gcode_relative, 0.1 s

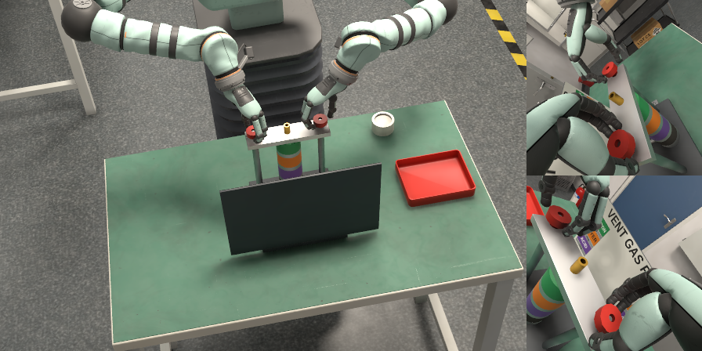R 477 -79 225, -1 0 -100, 92 40 -1, 36, tips 13 15 104, 18 64 105, 3 64 105. L 478 70 226, 0 1 -100, -33 94 1, 37, tips 12 -14 104, 18 -65 105, 3 -64 105. Base. Camera 1727 -168 1479, -66 5 -75, 17 98 -8

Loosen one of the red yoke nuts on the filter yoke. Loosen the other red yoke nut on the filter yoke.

T1 G91 G1 X0.0 Y0.0 Z0.0 A0.3 B-0.1 C-12.9 S36.3
T2 G91 G1 X0.5 Y0.6 Z-0.8 A-0.2 B0.1 C-13.1 S37.3
